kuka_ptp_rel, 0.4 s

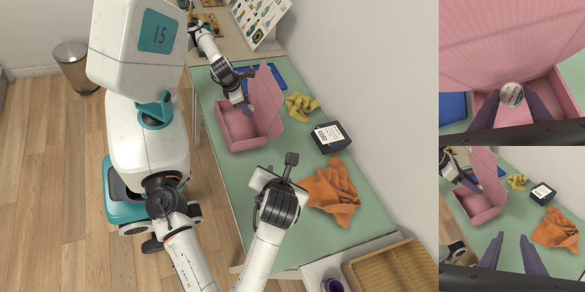R joints 108 81 -58 123 -62 86 8, 374 -245 250, 48 47 -74, 70 -71 0, 38. L joints 98 39 -74 128 -105 96 77, 449 105 109, 54 -9 -84, -17 -99 0, 53. Torso joints 193. Base. Camera 75 -427 844, 23 45 -86, 95 -30 10

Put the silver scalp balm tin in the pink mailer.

R: PTP_REL {A1 0.13, A2 -0.25, A3 0.06, A4 -0.22, A5 0.00, A6 0.21, A7 0.12}
L: PTP_REL {A1 1.40, A2 -13.23, A3 -10.50, A4 -5.83, A5 -6.08, A6 -0.20, A7 15.74}
L: GRIP(47.0)
SET_torso({t1 -1.3})
